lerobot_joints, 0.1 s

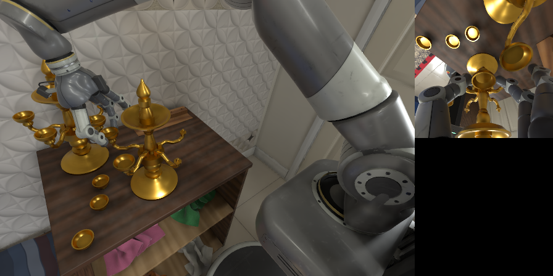R joints -20 46 28 71 -55 100 58, 562 332 209, -14 -22 -96, 77 -64 4, 47, tips 0 -36 176, 30 96 175, 0 34 178, -30 96 176. Torso joints 736. Base. Camera 57 399 571, 59 -50 -63, -59 -80 8
{"j1.pos": -20.0, "j2.pos": 45.9, "j3.pos": 27.9, "j4.pos": 70.6, "j5.pos": -54.9, "j6.pos": 100.4, "j7.pos": 58.1, "grip.pos": 31, "thumb_x.pos": 0.0, "thumb_y.pos": -36.3, "thumb_z.pos": 175.5, "index_x.pos": 30.3, "index_y.pos": 95.5, "index_z.pos": 175.5, "middle_x.pos": 0.0, "middle_y.pos": 33.6, "middle_z.pos": 177.9, "ring_x.pos": -30.3, "ring_y.pos": 96.0, "ring_z.pos": 175.7, "t1.pos": 736.3, "forward.pos": 0.0, "left.pos": 0.0, "turn_left.pos": 0.0}

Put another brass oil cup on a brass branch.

{"j1.pos": -19.9, "j2.pos": 45.9, "j3.pos": 28.0, "j4.pos": 70.7, "j5.pos": -54.9, "j6.pos": 100.3, "j7.pos": 58.2, "grip.pos": 36, "thumb_x.pos": 0.0, "thumb_y.pos": -41.3, "thumb_z.pos": 175.5, "index_x.pos": 30.3, "index_y.pos": 96.2, "index_z.pos": 176.1, "middle_x.pos": 0.0, "middle_y.pos": 37.6, "middle_z.pos": 177.9, "ring_x.pos": -30.3, "ring_y.pos": 95.3, "ring_z.pos": 175.9, "t1.pos": 736.2, "forward.pos": 0.1, "left.pos": 0.0, "turn_left.pos": 0.0}
